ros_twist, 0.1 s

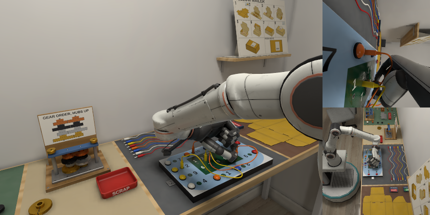R 493 -202 37, -63 -53 -56, 57 -81 13, 0, tips 21 55 153, 26 78 157, 9 64 89, -14 61 80, -32 60 73. Base. Camera 91 312 419, 84 -45 -31, -48 -88 -3

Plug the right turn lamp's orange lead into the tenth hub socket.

twist: {linear: {x: 0.000, y: -0.002, z: -0.010}, angular: {x: 0.00, y: 0.00, z: 0.00}}
gripper: {position: 0.000}
thumb: {thumb_x: 0.000, thumb_y: 0.000, thumb_z: 0.000}
index: {index_x: 0.000, index_y: 0.000, index_z: 0.000}
middle: {middle_x: 0.000, middle_y: 0.000, middle_z: 0.000}
ring: {ring_x: 0.000, ring_y: 0.000, ring_z: 0.000}
little: {little_x: 0.000, little_y: 0.000, little_z: 0.000}
cmd_vel: {linear: {x: 0.000, y: 0.000}, angular: {z: 0.00}}
